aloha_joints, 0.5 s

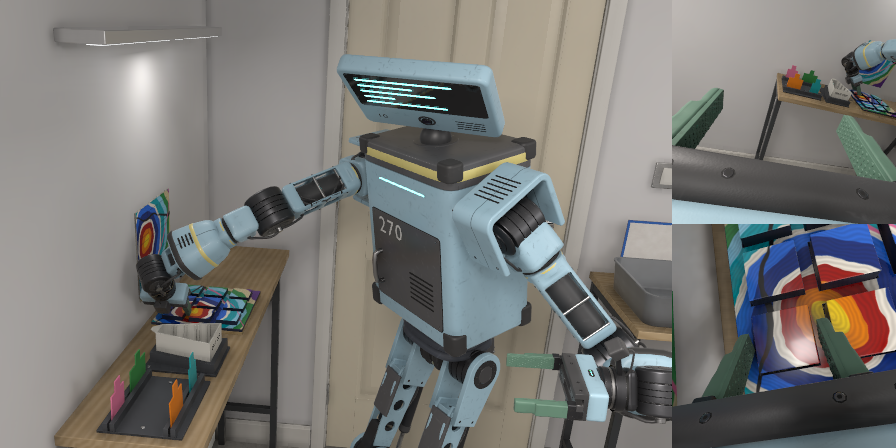R joints 91 -11 129 37 20 75 120, 523 -392 35, -37 -53 -77, -82 57 0, 61. L joints -24 27 68 111 128 -83 117, 230 506 258, 77 -63 -7, -63 -78 5, 110. Torso joints 508. Base. Camera 919 1077 782, -49 -82 -31, -87 50 5
[-0.414, 0.479, 1.185, 1.934, 2.240, -1.448, 2.048, 1.00, 1.587, -0.196, 2.258, 0.653, 0.348, 1.303, 2.097, 0.56, 0.508, 0.000, 0.000, 0.000]

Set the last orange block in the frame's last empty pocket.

[-0.414, 0.479, 1.185, 1.934, 2.239, -1.448, 2.048, 1.00, 1.633, -0.234, 2.227, 0.738, 0.384, 1.289, 2.054, 0.55, 0.508, 0.000, 0.000, 0.000]
